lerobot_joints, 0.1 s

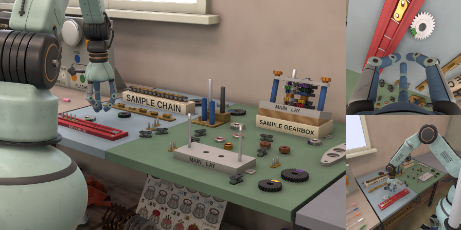R joints -32 32 103 -7 37 35, 405 266 61, 0 1 -100, 100 3 0, 16, tips 0 -15 146, 14 8 146, -14 8 146. Torso joints 258. Base. Camera -628 -909 480, 73 62 -28, 64 -77 -1
{"j1.pos": -31.6, "j2.pos": 32.3, "j3.pos": 103.1, "j4.pos": -6.9, "j5.pos": 36.9, "j6.pos": 35.0, "grip.pos": 11, "thumb_x.pos": 0.0, "thumb_y.pos": -15.3, "thumb_z.pos": 146.1, "index_x.pos": 13.8, "index_y.pos": 7.8, "index_z.pos": 146.4, "middle_x.pos": -14.0, "middle_y.pos": 7.9, "middle_z.pos": 146.2, "t1.pos": 257.8, "forward.pos": 0.0, "left.pos": 0.0, "turn_left.pos": 0.0}

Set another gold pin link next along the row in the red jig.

{"j1.pos": -27.2, "j2.pos": 32.9, "j3.pos": 101.5, "j4.pos": -6.4, "j5.pos": 37.4, "j6.pos": 12.7, "grip.pos": 11, "thumb_x.pos": 0.0, "thumb_y.pos": -15.2, "thumb_z.pos": 146.1, "index_x.pos": 13.6, "index_y.pos": 7.7, "index_z.pos": 146.4, "middle_x.pos": -13.6, "middle_y.pos": 7.6, "middle_z.pos": 146.3, "t1.pos": 257.8, "forward.pos": -0.2, "left.pos": 0.1, "turn_left.pos": 0.0}
